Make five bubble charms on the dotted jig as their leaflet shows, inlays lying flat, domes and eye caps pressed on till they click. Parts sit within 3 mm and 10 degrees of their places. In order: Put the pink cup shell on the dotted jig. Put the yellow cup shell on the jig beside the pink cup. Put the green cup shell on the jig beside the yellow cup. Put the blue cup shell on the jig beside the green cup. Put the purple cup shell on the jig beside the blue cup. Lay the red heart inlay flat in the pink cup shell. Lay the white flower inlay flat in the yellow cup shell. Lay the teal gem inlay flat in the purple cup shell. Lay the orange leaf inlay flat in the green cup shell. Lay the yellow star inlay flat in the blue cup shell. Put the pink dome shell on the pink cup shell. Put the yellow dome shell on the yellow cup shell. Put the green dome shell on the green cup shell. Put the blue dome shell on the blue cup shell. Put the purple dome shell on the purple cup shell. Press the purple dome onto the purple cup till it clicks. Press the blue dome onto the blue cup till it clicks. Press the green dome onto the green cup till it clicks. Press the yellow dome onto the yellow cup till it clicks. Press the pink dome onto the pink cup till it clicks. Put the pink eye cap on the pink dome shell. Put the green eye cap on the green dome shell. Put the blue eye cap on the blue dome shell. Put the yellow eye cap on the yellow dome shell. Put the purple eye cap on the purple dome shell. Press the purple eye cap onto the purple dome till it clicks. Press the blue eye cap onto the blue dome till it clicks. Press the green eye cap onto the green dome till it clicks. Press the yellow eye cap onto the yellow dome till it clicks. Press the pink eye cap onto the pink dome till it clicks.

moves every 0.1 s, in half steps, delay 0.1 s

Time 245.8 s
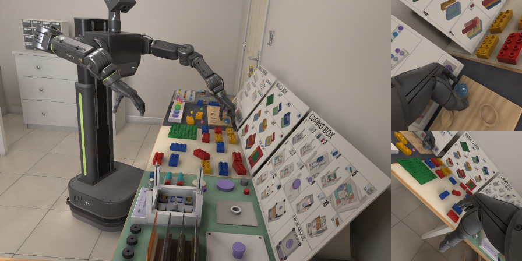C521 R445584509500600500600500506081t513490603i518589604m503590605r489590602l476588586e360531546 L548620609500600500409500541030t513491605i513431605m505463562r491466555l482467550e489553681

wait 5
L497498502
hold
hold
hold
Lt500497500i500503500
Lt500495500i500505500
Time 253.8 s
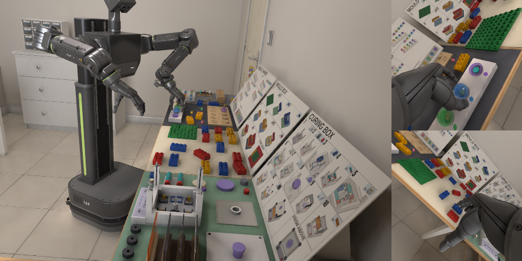C521 R445584509500600500600500506081t513490603i518589604m503590605r489590602l476588586e360531546 L483616626500600500409500541030t513490604i512431605m505463561r492466552l482466548e492532692

L499486503m500500501e497486499
L501470504r500500502e497472509
L514446510e496460524
L533430517l501501501e499454546
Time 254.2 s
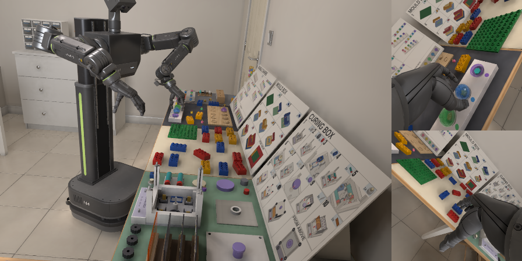C521 R445584509500600500600500506081t513490603i518589604m503590605r489590602l476588586e360531546 L484614626500600500409500541030t513490604i512431605m505463562r492466554l482466549e492530693

L566430531e503454574
L596442545e506468589
L618462557e508482600
L631474563
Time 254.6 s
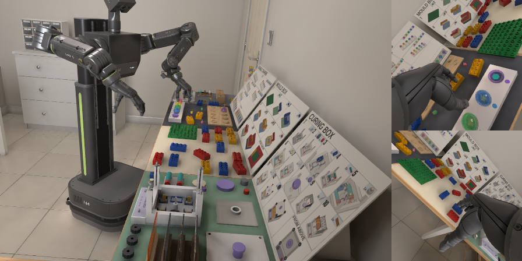C521 R444584509500600500600500506081t513490603i518589604m503590605r489590602l476588586e360531546 L493605630500600500409500541030t513490604i512431605m505463562r492466555l482467550e492524702

L635484565500502500500e510522601
L635492565
L636496566
L638498565e505544571
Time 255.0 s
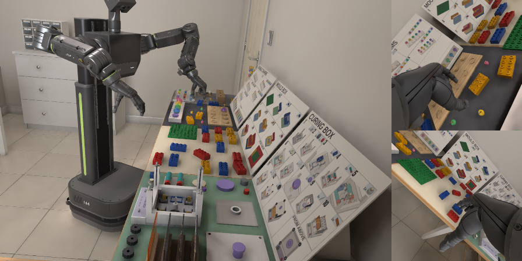C521 R445584509500600500600500506081t513490603i518589604m503590605r489590602l476588586e360531546 L514602639499600500409499542030t513490604i512431605m505463562r492466555l482467550e493525717

L639500567
L636502566
L627504563
L613504556
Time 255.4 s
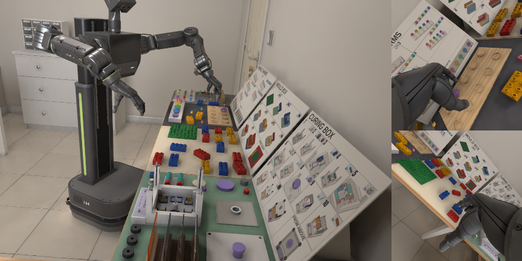C521 R445584509500600500600500506081t513490603i518589604m503590605r489590602l476588586e360531546 L535602649499600500409499542030t513490604i512431605m505463562r492466555l482467550e494531727

L584510541
L556516528
L529520515
L513520508
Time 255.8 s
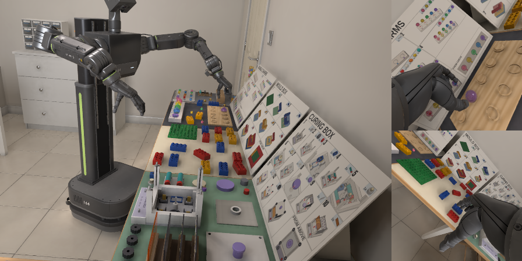C521 R445584509500600500600500506081t513490603i518589604m503590605r489590602l476588586e360531546 L548605655499600500409499542030t513490604i512431605m505463562r492466555l482467550e494535729

hold
hold
hold
hold
